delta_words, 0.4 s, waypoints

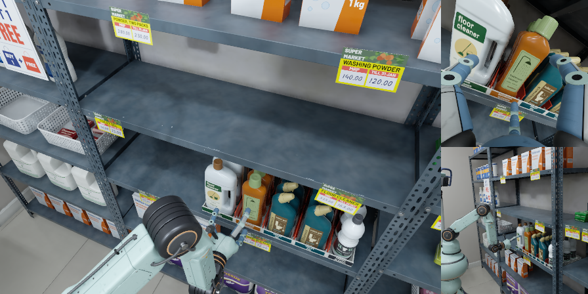R 51 933 622, 39 0 92, 92 3 -39, 130, tips 0 -73 146, 63 36 147, -63 36 147. Base. Camera 1071, 0 69 72, 100 0 0

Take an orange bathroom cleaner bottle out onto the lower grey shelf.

R right 0 open 1t500500500i500500500m500500499 B500463501
